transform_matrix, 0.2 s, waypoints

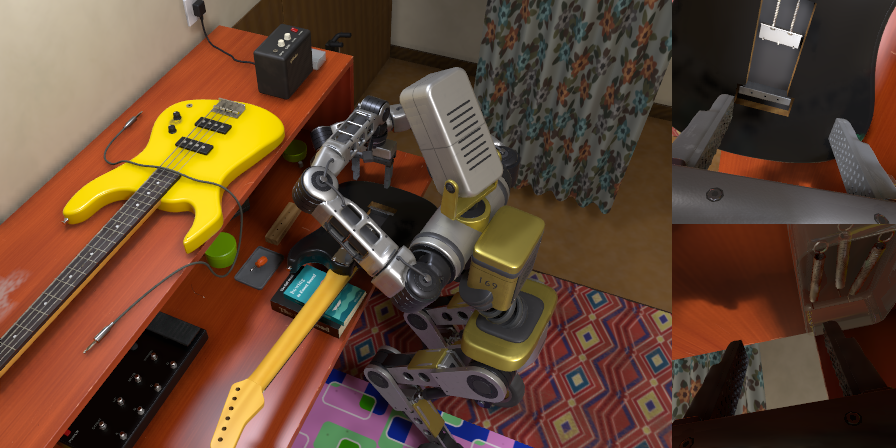R 541 -258 62, 10 -66 -74, 99 15 0, 60. L 333 -69 202, -2 7 -100, 99 15 -1, 76. Base. Camera -303 1009 1368, 39 -56 -73, -84 -55 -3
right matrix: -0.115 0.988 0.101 0.541 0.735 0.153 -0.660 -0.258 -0.668 -0.002 -0.744 0.062; gripper: 0.060
left matrix: -0.150 0.988 -0.022 0.333 0.986 0.152 0.073 -0.069 0.076 -0.011 -0.997 0.202; gripper: 0.076
base: 0.000 0.000 0.000

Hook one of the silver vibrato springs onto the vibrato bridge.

right matrix: -0.115 0.988 0.099 0.578 0.734 0.152 -0.662 -0.253 -0.670 -0.004 -0.743 0.061
left matrix: -0.150 0.988 -0.023 0.332 0.986 0.151 0.072 -0.069 0.075 -0.011 -0.997 0.202
